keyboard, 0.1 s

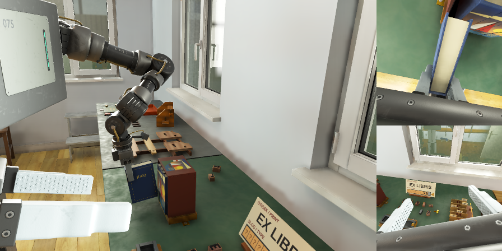R -86 141 224, 83 30 46, 54 -24 -81, 110. L -207 478 908, 13 99 5, 33 0 -94, 27. Camera 611, 1 29 96, 100 -2 0

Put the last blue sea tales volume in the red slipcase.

L> d3 s2 x27
